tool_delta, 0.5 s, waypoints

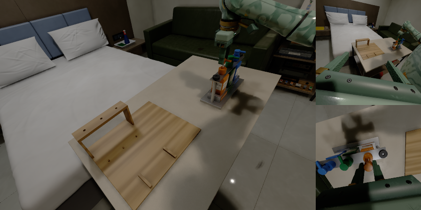R 243 297 577, 1 100 0, -68 1 -74, 24. L -18 84 -228, -25 35 90, 97 6 25, 110. Base. Camera 509, -8 67 74, 99 12 0

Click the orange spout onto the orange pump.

R507500507499499500476 L500500500500500500500 B500500500
